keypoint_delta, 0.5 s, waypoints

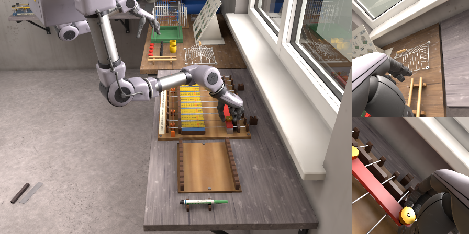R 197 696 1089, -1 100 -2, 97 2 26, 28, tips 15 25 124, 22 68 125, 5 67 125, -12 42 58, -27 39 54. L -151 553 1686, 0 100 0, -86 0 -51, 96, tips 15 12 123, 26 -105 124, 5 -106 125, -16 -106 122, -40 -102 103. Base. Camera 743, -1 53 85, 100 1 0

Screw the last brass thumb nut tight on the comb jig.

R499498499541500474465499534t500500500i500498500m500500500r500500500l500500500 L501500500499501500499501500t500500500i500500500m500500500 B500500500
